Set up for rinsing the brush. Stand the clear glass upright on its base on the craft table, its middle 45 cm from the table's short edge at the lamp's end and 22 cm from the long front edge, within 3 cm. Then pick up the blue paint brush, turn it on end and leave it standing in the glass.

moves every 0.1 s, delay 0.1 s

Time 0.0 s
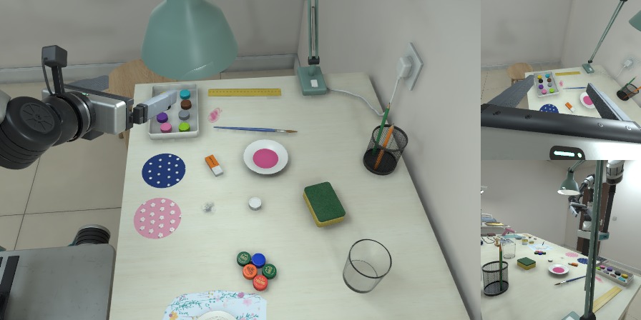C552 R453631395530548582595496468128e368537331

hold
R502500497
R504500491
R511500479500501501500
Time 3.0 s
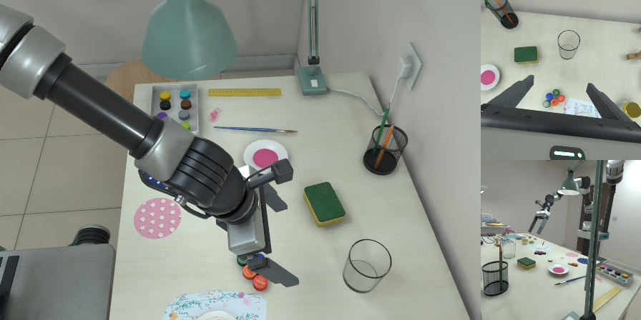C552 R524671335552585506504504400128e417560344

R534529501496508479500e527520450
R532527501497506479500e529526435
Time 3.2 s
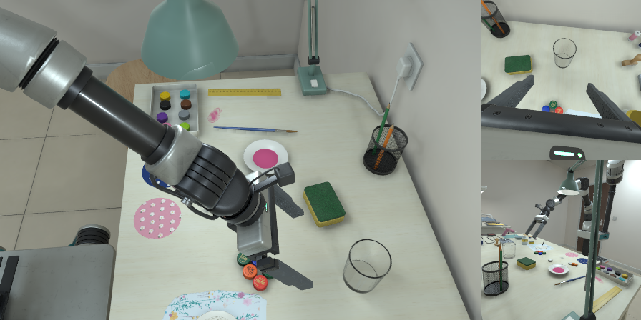C552 R530676335562579501500501400128e421564339

R536526505499505479500e534539435
R541528507500503479500e537551445
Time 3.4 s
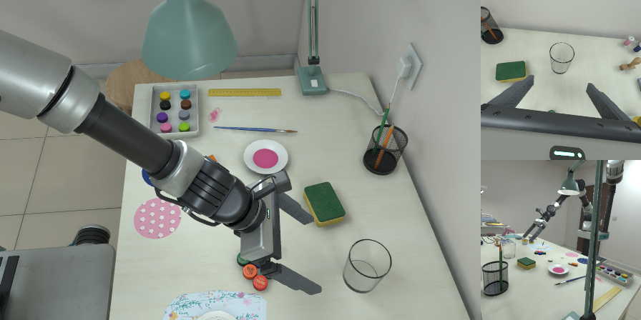C552 R535681335569572496496499400128e426568329

R541529507501502484500
R536528505501501489500
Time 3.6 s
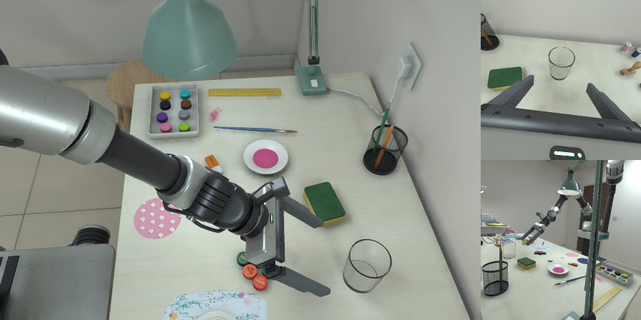C552 R541685336577564495495499400128e431576322

R527523503
R519517501
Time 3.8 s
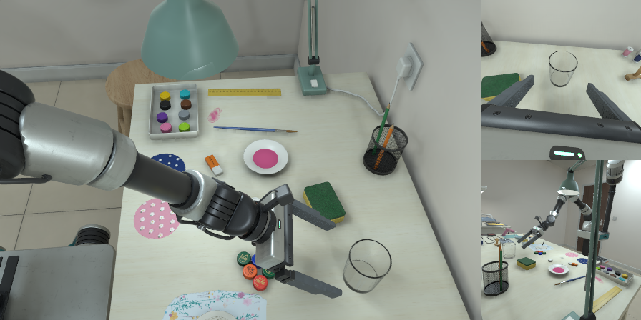C552 R547690337580560495494499400128e435583321

hold
R505505500
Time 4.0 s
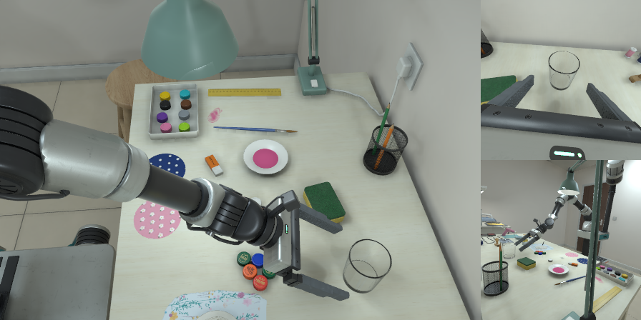C552 R550692337581559495494500400128e437586321

hold
R500501500
